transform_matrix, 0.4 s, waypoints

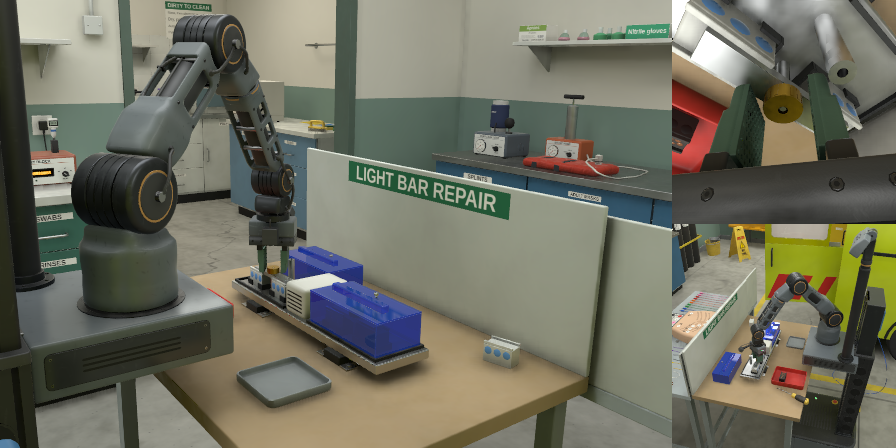R 439 224 94, 1 1 -100, 77 -63 0, 35. Base. Camera -241 -951 513, 57 79 -23, 81 -58 2
matrix: 0.635 0.773 0.008 0.439 0.773 -0.635 0.006 0.224 0.009 0.002 -1.000 0.094; gripper: 0.035
base: 0.000 0.000 0.000

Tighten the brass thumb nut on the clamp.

matrix: 0.049 0.999 0.004 0.439 0.999 -0.049 0.002 0.224 0.002 0.004 -1.000 0.095; gripper: 0.012
base: 0.001 0.000 -0.001
